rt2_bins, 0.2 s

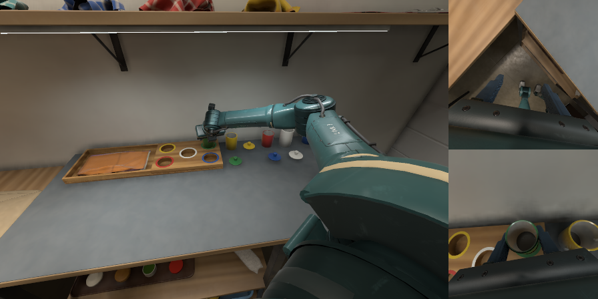R 642 -451 69, 63 -31 -71, -43 -90 2, 53. L 417 239 139, 14 0 -99, 0 -100 0, 80. Base. Head -42 36. Camera 95 -59 484, 60 -54 -59, -67 -74 0

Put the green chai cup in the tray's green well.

0 128 128 124 128 128 128 144 128 128 128 128 128 128 71 128 128 128 128 128
